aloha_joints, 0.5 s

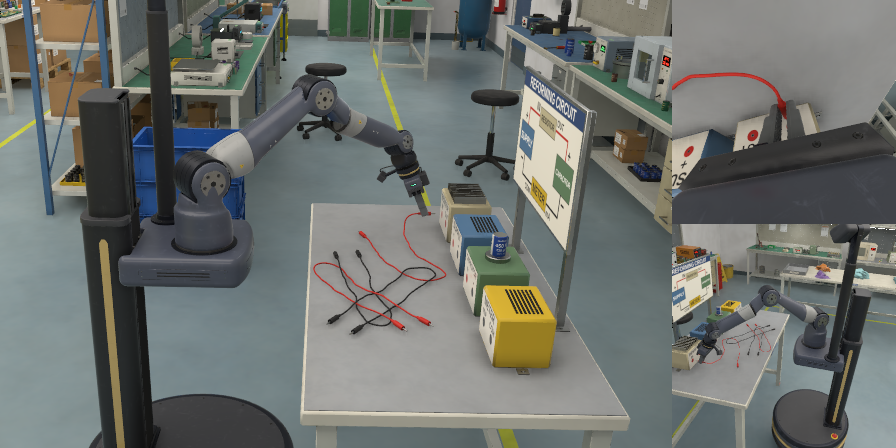R joints -35 67 47 -18 48 46, 657 351 55, 39 -1 -92, 2 100 0, 10. Torso joints 504. Base. Camera 343 -1799 853, 2 93 -37, 100 -1 3
[-0.604, 1.173, 0.822, -0.311, 0.835, 0.797, 0.09, 0.504, 0.000, 0.000, 0.000]

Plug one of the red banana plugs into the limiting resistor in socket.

[-0.588, 1.212, 0.744, -0.288, 0.864, 0.741, 0.00, 0.504, 0.000, 0.000, 0.000]
